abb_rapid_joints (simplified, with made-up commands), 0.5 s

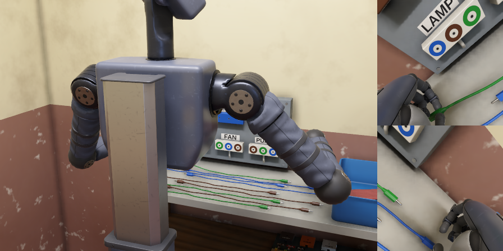R joints 5 44 -9 102 29 -61 17, 522 -384 36, 3 -9 -100, 100 0 3, 8, tips 17 30 107, 18 63 108, 6 44 74, -10 40 66, -21 39 59. L joints 20 28 -28 102 12 -73 27, 563 220 45, 4 9 -100, -100 5 -4, 0, tips 18 -37 105, 19 -57 107, 6 -43 64, -10 -41 57, -21 -41 52. Torso joints 760. Base. Camera -971 -456 673, 90 34 -28, 35 -94 -2
T_ROB_R: MoveAbsJ [5.0,43.9,-9.5,102.5,29.1,-61.3,16.9], v10, fine, tool0;
T_ROB_R: g_MoveTo 8.3;
T_ROB_R: Set_thumb [17.3,30.2,106.5];
T_ROB_R: Set_index [18.1,63.4,107.9];
T_ROB_R: Set_middle [6.3,43.5,74.3];
T_ROB_R: Set_ring [-10.1,40.3,65.7];
T_ROB_R: Set_little [-21.1,38.7,59.3];
T_ROB_L: MoveAbsJ [20.0,28.0,-27.9,102.3,12.2,-73.1,27.5], v10, fine, tool0;
T_ROB_L: g_MoveTo 0.0;
T_ROB_L: Set_thumb [17.6,-37.1,104.7];
T_ROB_L: Set_index [18.6,-56.6,107.3];
T_ROB_L: Set_middle [6.2,-43.4,63.9];
T_ROB_L: Set_ring [-9.7,-40.9,57.4];
T_ROB_L: Set_little [-21.4,-40.8,51.8];
Set_torso [760.0];
Set_base [0.0,0.0,0.0];

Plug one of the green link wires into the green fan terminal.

T_ROB_R: g_MoveTo 8.5;
T_ROB_R: Set_thumb [17.4,30.6,106.9];
T_ROB_R: Set_index [18.0,63.5,108.0];
T_ROB_R: Set_middle [6.2,43.5,74.5];
T_ROB_R: Set_ring [-10.2,40.6,66.1];
T_ROB_R: Set_little [-20.8,38.7,59.3];
T_ROB_L: MoveAbsJ [20.0,28.8,-27.7,103.5,14.4,-73.1,26.0], v10, fine, tool0;
T_ROB_L: Set_thumb [20.5,-56.7,93.0];
T_ROB_L: Set_index [23.7,-35.8,92.2];
T_ROB_L: Set_middle [6.2,-44.2,62.7];
T_ROB_L: Set_ring [-10.1,-43.3,55.6];
T_ROB_L: Set_little [-21.0,-40.6,51.8];
